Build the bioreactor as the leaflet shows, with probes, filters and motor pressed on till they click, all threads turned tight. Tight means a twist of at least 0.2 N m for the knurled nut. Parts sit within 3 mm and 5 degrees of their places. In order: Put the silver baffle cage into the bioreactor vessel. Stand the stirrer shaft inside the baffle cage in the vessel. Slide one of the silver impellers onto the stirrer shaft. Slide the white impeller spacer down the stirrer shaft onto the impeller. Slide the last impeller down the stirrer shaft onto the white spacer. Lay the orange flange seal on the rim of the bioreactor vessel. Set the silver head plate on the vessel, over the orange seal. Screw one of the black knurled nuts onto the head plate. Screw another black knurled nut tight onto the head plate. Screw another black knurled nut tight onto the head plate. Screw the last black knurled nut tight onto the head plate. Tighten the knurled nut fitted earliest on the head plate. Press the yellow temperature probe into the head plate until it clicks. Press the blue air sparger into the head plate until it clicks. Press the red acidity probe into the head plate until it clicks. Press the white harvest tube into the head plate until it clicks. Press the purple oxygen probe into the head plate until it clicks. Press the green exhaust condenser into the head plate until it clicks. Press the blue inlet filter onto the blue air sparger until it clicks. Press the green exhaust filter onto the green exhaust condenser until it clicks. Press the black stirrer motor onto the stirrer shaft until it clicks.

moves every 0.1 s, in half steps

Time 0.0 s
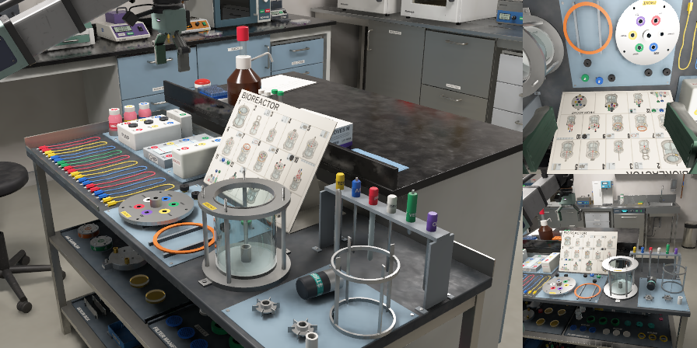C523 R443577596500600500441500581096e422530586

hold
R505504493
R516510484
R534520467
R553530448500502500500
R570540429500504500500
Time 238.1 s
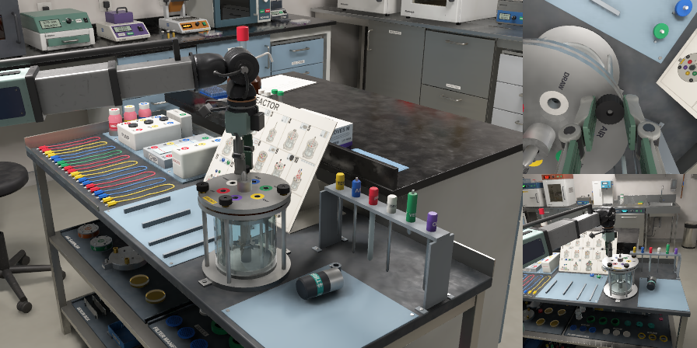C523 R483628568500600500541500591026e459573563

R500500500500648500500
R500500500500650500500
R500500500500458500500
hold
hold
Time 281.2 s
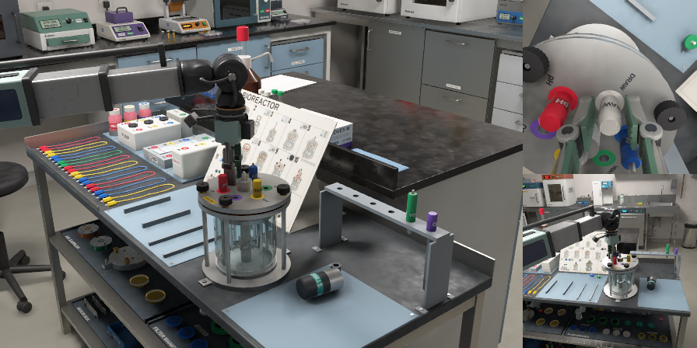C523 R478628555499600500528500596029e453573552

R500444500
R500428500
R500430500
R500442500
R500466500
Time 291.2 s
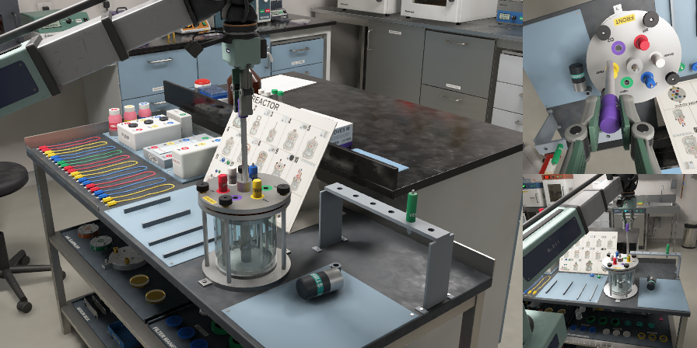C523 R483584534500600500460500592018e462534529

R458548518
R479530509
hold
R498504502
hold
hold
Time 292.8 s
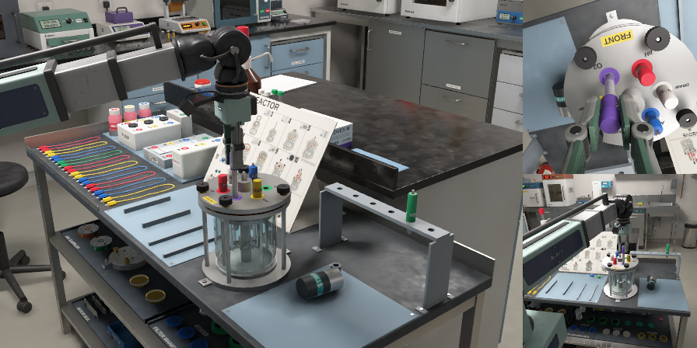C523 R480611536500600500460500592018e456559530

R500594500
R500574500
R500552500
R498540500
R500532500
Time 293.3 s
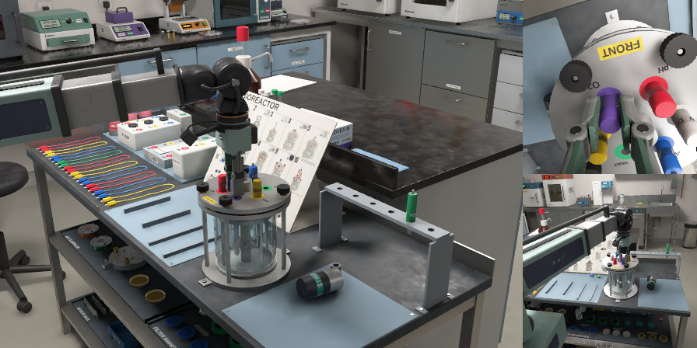C523 R480627536500600500460500592018e455572530

R500528500
R500522500
R500522502
hold
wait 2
R500512502
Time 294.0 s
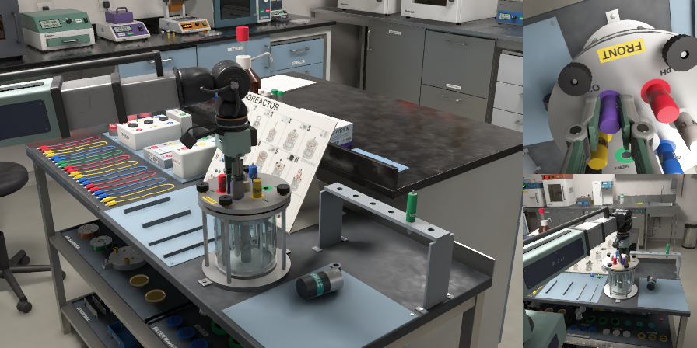C523 R480628536501600500460500592018e455573530

R500506502500500502510
R500504502
hold
R500500500
hold
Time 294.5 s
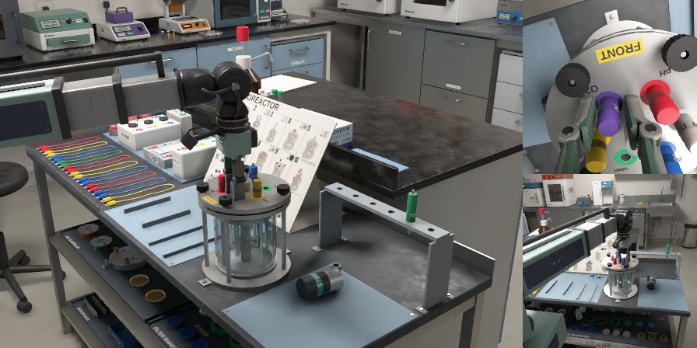C523 R480628536500600500460500592028e455573530

hold
hold
R500484500
R500464500
R504434499
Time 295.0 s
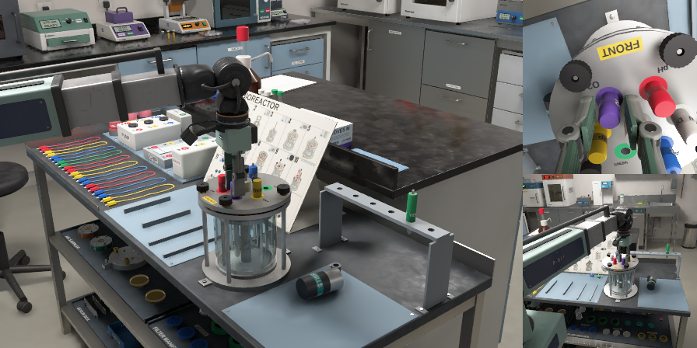C523 R480625536500600500460500592028e455572530

R514412498500502500500
R544402494500506500500
R577408489500510500500
R609426486500514500500
R631444483500516500500
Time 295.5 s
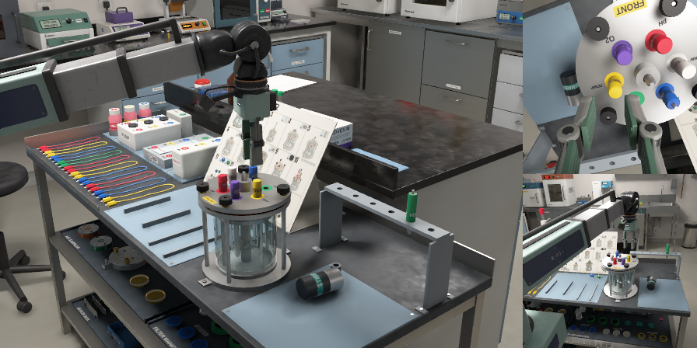C523 R492608534500600500465500594028e465557529

R641462481500516500500
R644474479500516500504
R647484481500516500500
R646490479500516500500
R649498480500516500500
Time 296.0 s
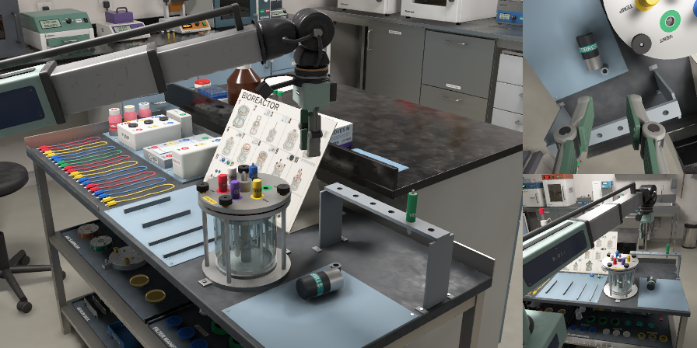C523 R520603530499600500476500597032e494551527

R647504481500516498500
R647510481500516498500
R646516479500516498500
R644524479500516500500
R641536481500516500500
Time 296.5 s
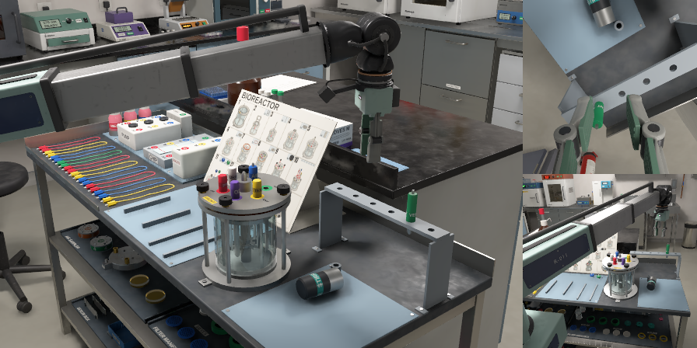C523 R550606526500600500487500599032e522552524

R627548483500514500500
R607554484500512498500
R577552489500508498500
R551544492
R528530496
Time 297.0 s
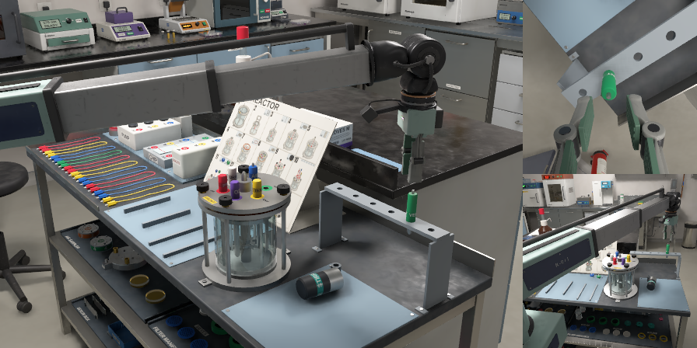C523 R568615524500600500494500600032e542560521

hold
hold
hold
hold
R500516502
R500532502
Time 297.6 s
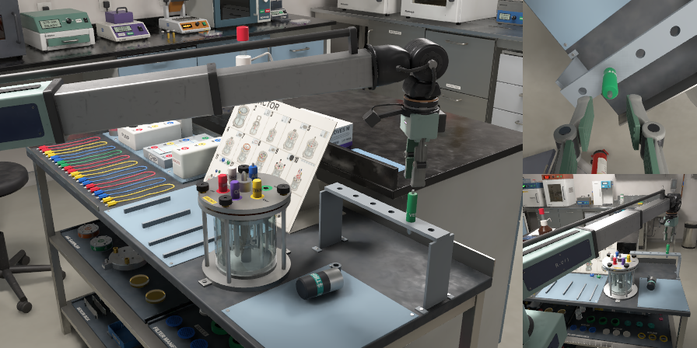C523 R569617524500600500494500600032e544562521

R500556502
R498568500
R498566500
R500554500500502500500
R500536500
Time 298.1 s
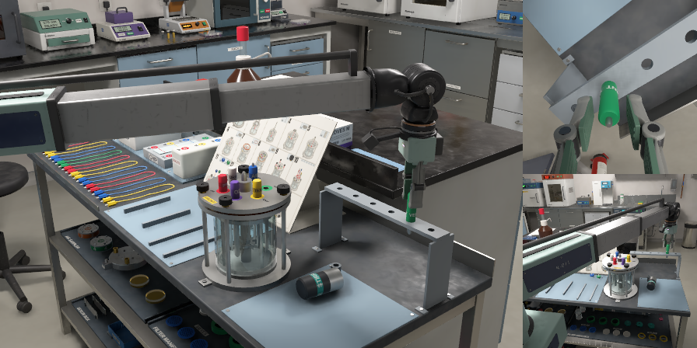C523 R569629524500600500494500600032e544573521

hold
hold
R500500500500500500468
R500500500
hold
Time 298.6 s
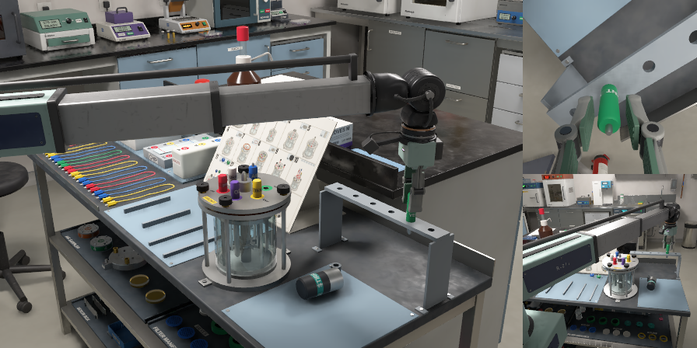C523 R569631524500600500494500600024e544575521

hold
hold
hold
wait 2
R500484500
R500464500
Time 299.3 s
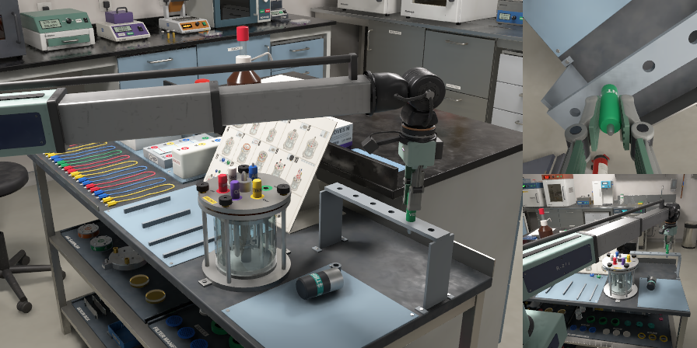C523 R569631524500600500494500600018e544575521

R498432500
R490408503
R465394511
R434396522
R402410533
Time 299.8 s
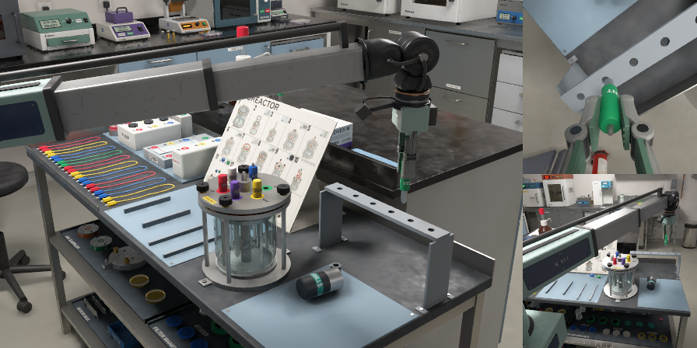C523 R563612526500600500494500600018e540560522

R382428537
R371446541
R365458544
R361470547
R361478547
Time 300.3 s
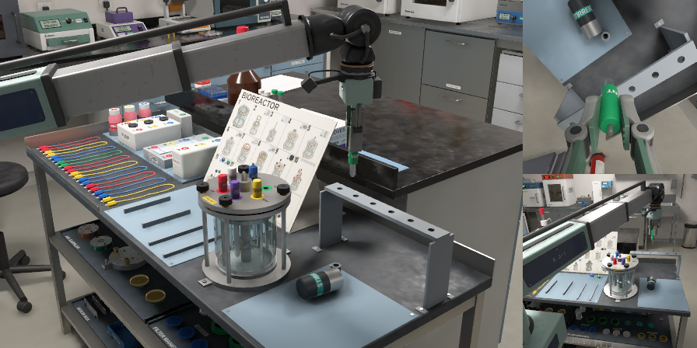C523 R540602533500600500494500600018e515550530

R359486545
R359496545
R359508545
R363520544
R375532541
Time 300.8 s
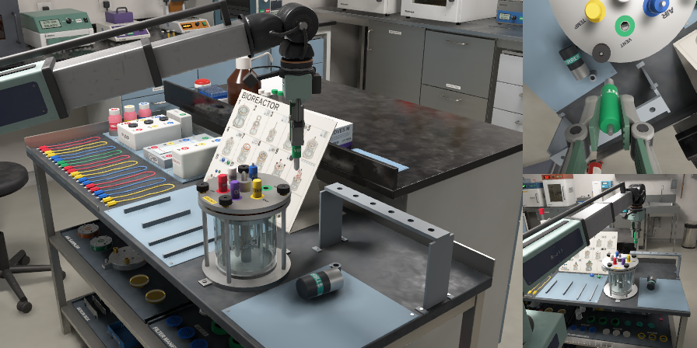C523 R512602542500600500494500600018e488550537

R392544536
R423546525
R450544517
R475530508
R488516504
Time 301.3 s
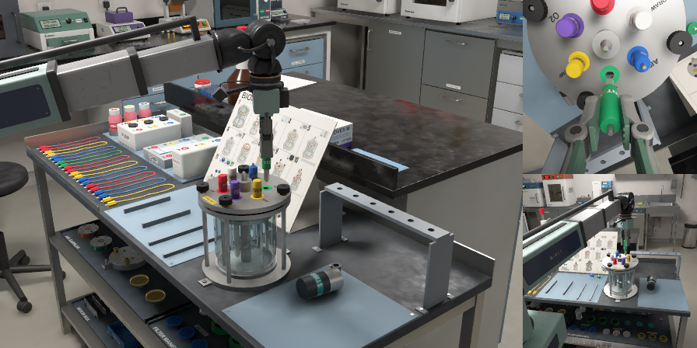C523 R496610547500600500494500600018e472558541

hold
hold
hold
R500510498502500500500
R500522498
R502532498
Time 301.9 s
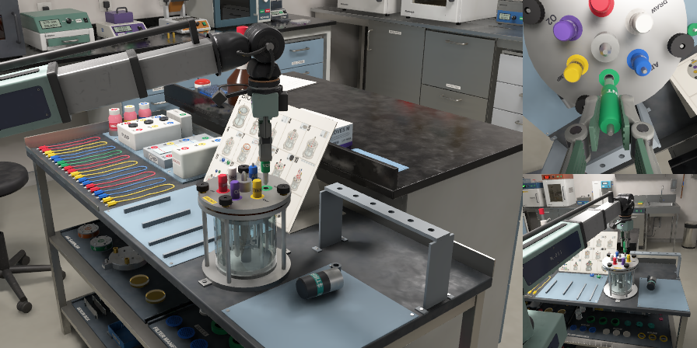C523 R496613547500600501494499600018e472559541

R502536498502500502500
R500538500
R500538500
R500536500
R500534500
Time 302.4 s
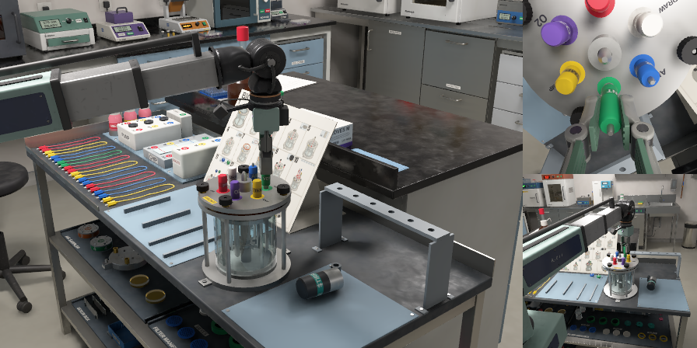C523 R496620547499600502494498600018e472566540

R500530500
R500526500
R500522500
R500522500500500500500
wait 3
R500514500
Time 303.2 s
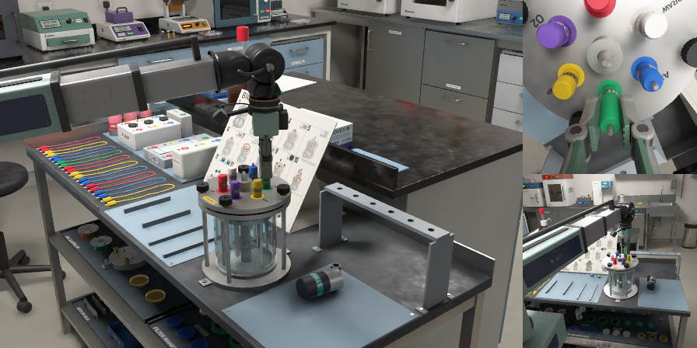C523 R496622547500600502494498600018e472568540

R500506500500500500510
hold
hold
R500504500
hold
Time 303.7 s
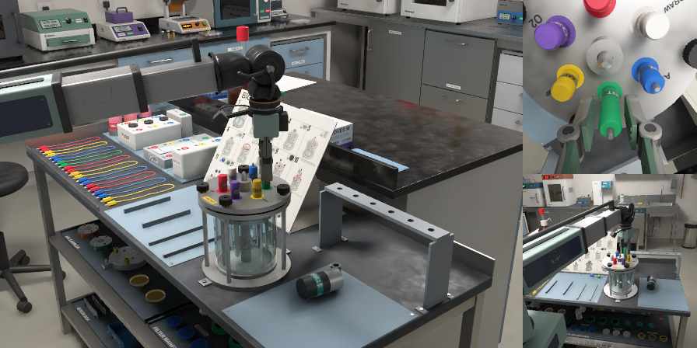C523 R496623547500600501494499600028e472568540

hold
hold
hold
R500484500
R500466500
R500436502
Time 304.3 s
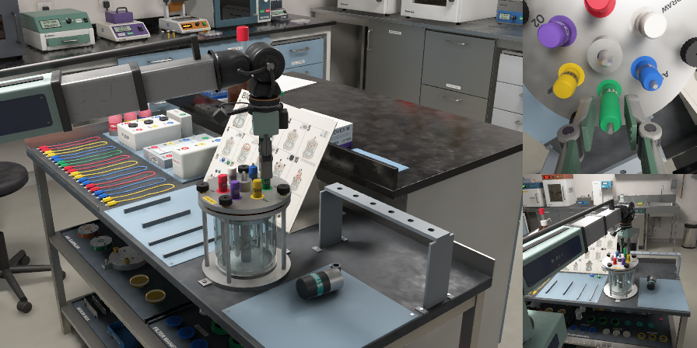C523 R496620547500600502494498600028e472566540

R497416508
R491412538500506500500
R482426571500514500500
R473464605500520500500
R467506622498522502500
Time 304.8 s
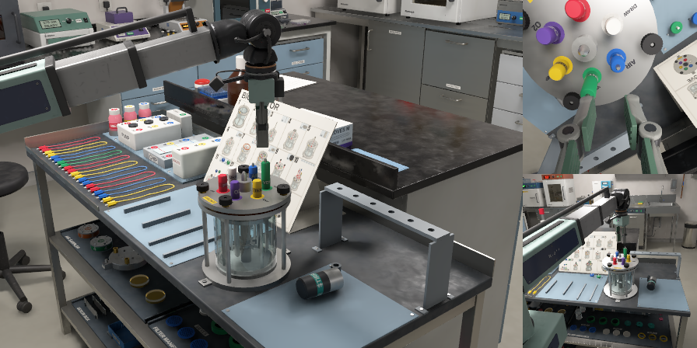C523 R494606554500600502498498600028e470554548

R466546624498524502500
R467572620500524500518
R468590612500526500500
R469598606500526500500
R470606599500526500500
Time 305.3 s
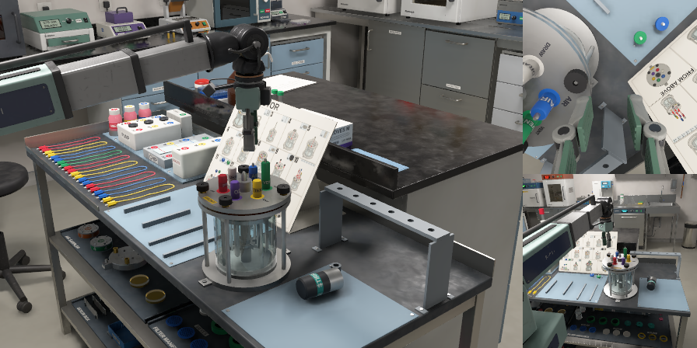C523 R487619579500600500517500599043e465565568

R473612593500524500500
R474616587502524500500
R476620582500524500500
R475622578500526500500
R476624574500524500500
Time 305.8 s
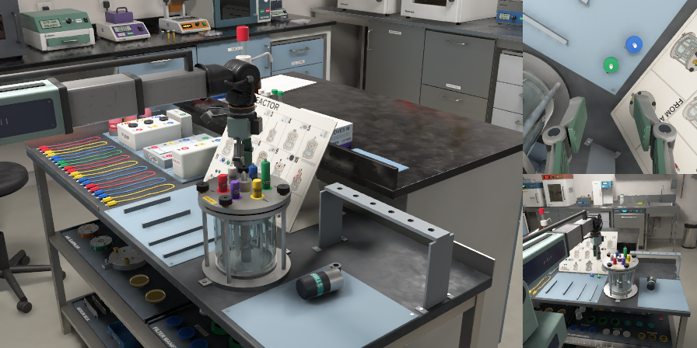C523 R482642597500600500534500594046e461585584

R479618564500522500500
R482608553502518500500
R487586538
R489564524
R496538511500504500500
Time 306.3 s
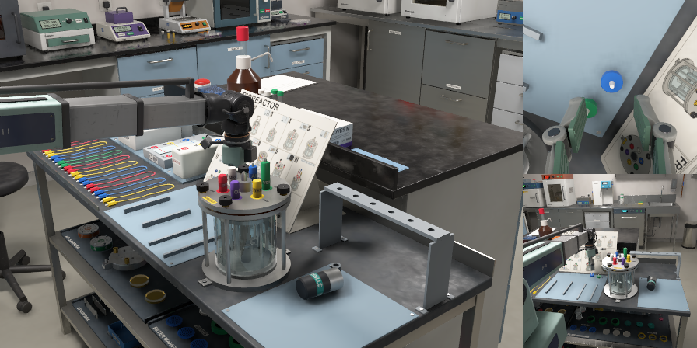C523 R478662607500600500544500590046e458602593

R499518504
hold
hold
hold
R500512500
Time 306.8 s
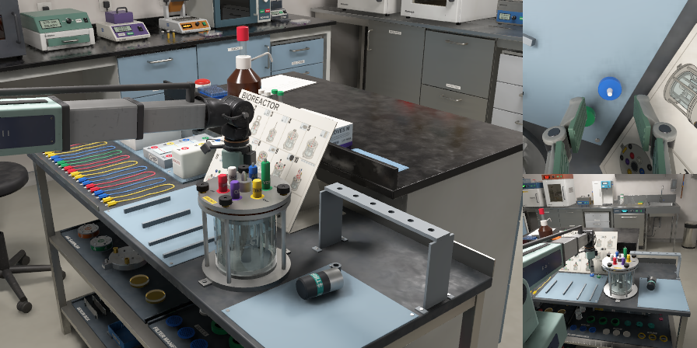C523 R478664608500600500545500589046e458604594

R500524500
R500540500
R498548500
R498546500
R500540500
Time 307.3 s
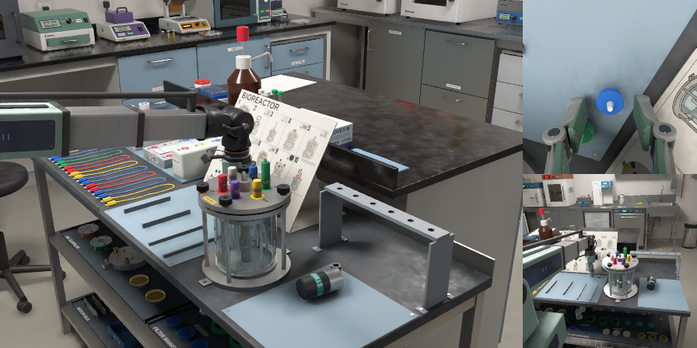C523 R478672608500600500545500589046e458610594

R500526500
hold
hold
R500500500500498500460
R500500500500498500460
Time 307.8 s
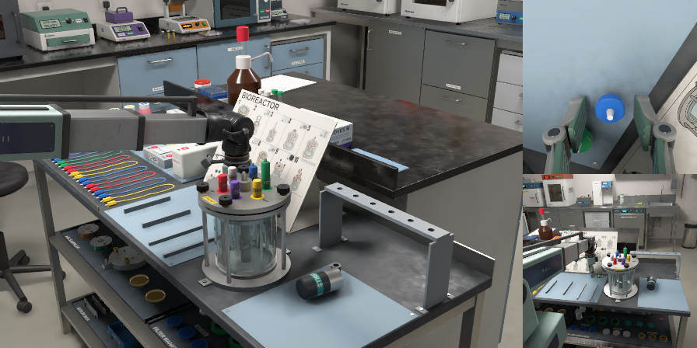C523 R478675608500600500545500589046e458613594

R500500500500500500460
R500500500500500500465
hold
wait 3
R500484500
R500466500
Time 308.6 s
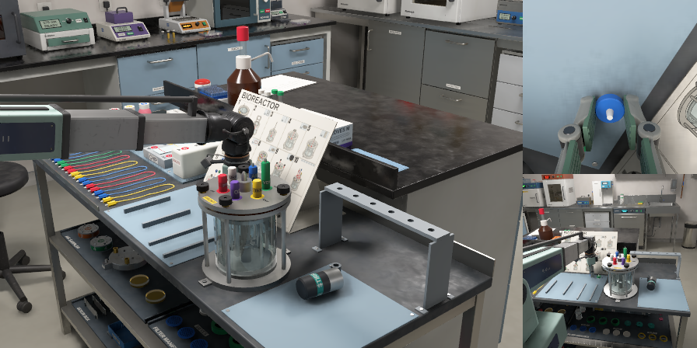C523 R478674608500600500545500589026e458613594

R501438496
R502414488
R506392473
R508378458500498500500
R512374446
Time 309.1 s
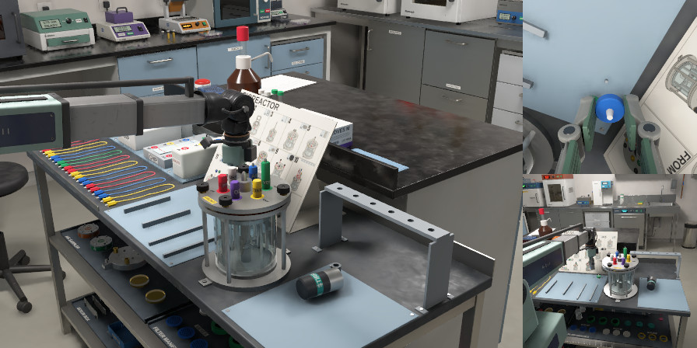C523 R479660606500600500545500589026e458598591

R513374437500496500500
R514376431
R516378427
R515380425500498500500
R517384421
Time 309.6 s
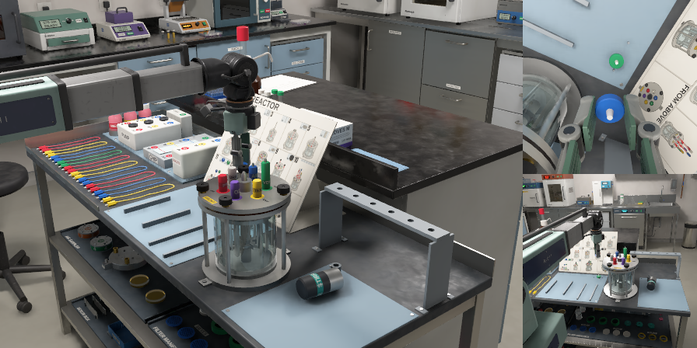C523 R481635593500600500543499590026e460577578

R518388417500496500500
R519392410
R522402400
R523418392498498500500
R524446389
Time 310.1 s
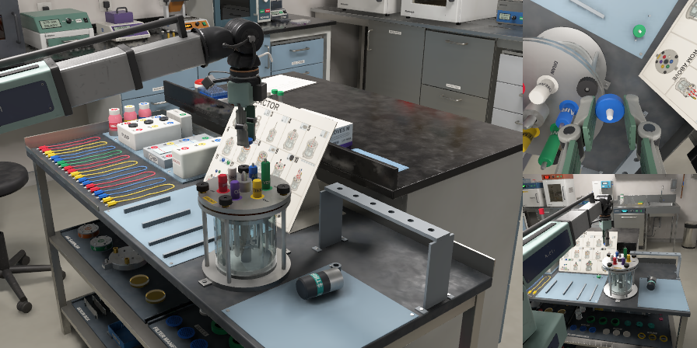C523 R486611573500600501541499591026e463559562

R521476398498498500500
R516502419
R512516442
R507516467
R504510485
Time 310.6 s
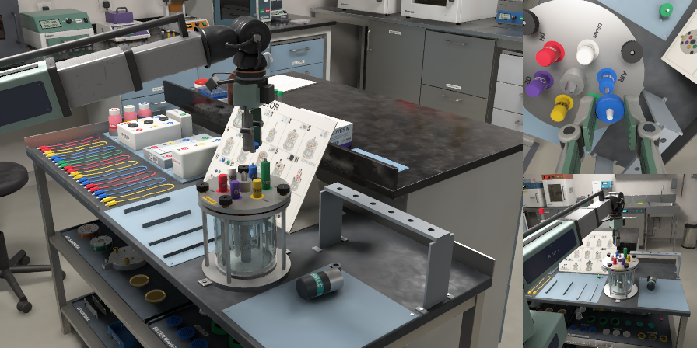C523 R489610557500600500540500591026e466558549

hold
hold
hold
R498512500
R498524500
R498532500
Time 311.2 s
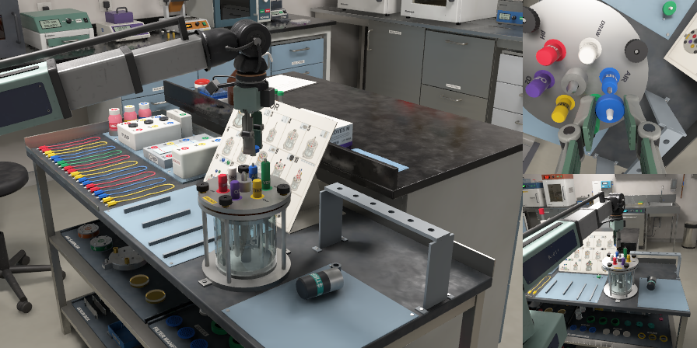C523 R489612557500600500540500591026e466559549

R500532500
R500530500
R500530500
R500528500
R500526500
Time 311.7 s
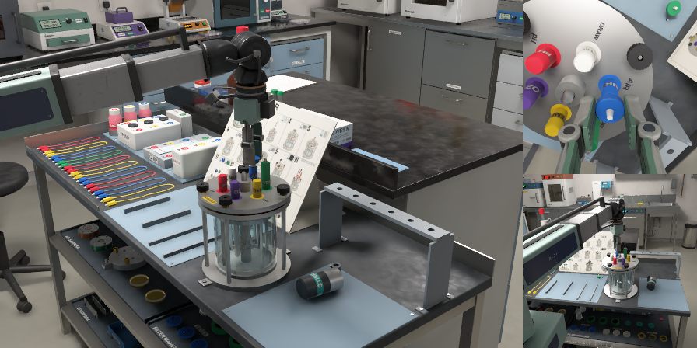C523 R489617557500600500540500591026e465564549

R500526500
hold
hold
hold
R500516500
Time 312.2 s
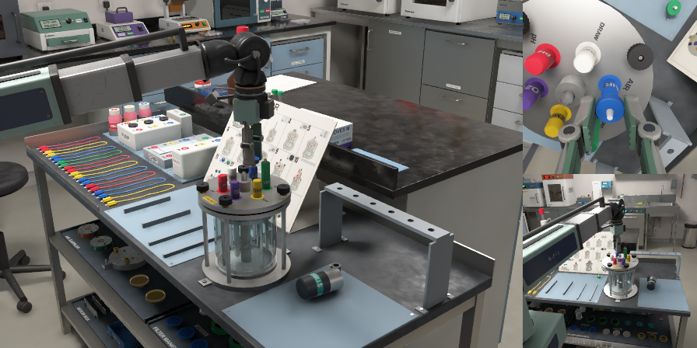C523 R489618557501600500540500591026e465564549

R500506500500500502511
R500504500
hold
hold
hold
